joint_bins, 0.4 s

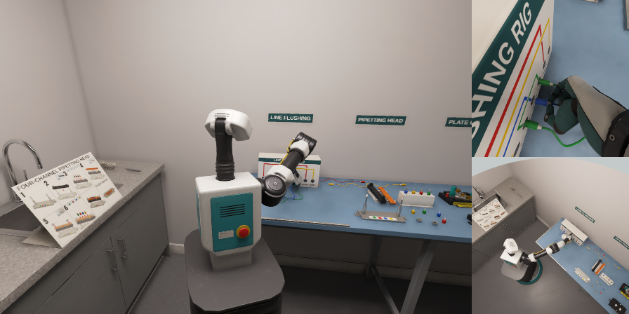R joints -50 133 64 -58 38 -51, 557 -558 39, 57 11 -82, -44 -80 -41, 0, tips 17 38 106, 19 54 108, 7 45 63, -10 43 56, -22 42 51. Torso joints 275. Base. Camera -718 154 746, 91 -24 -34, -26 -97 0

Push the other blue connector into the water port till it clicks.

123 132 125 133 125 135 1 128 128 128 128 128 128 128 128 128 128 128 128 128 128 128 128 128 128 128
